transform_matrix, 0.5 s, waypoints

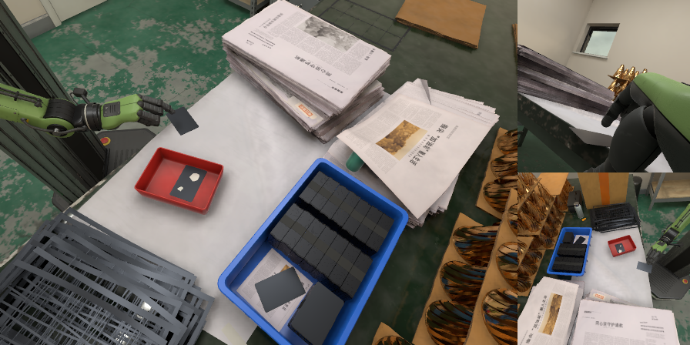R 298 -164 761, 74 16 -66, 68 -15 72, 40, tips 15 6 124, 15 78 125, 6 43 74, -10 40 66. Camera 424 -678 1312, 15 49 -86, 98 -16 7
matrix: -0.017 0.677 0.736 0.298 0.975 -0.151 0.162 -0.164 0.221 0.720 -0.657 0.761; gripper: 0.040; thumb: 0.015 0.006 0.124; index: 0.015 0.078 0.125; middle: 0.006 0.043 0.074; ring: -0.010 0.040 0.066

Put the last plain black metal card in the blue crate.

matrix: -0.032 0.572 0.820 0.316 0.984 -0.126 0.126 -0.161 0.175 0.810 -0.559 0.754; gripper: 0.014; thumb: 0.015 0.027 0.125; index: 0.016 0.065 0.126; middle: 0.006 0.043 0.075; ring: -0.010 0.040 0.067
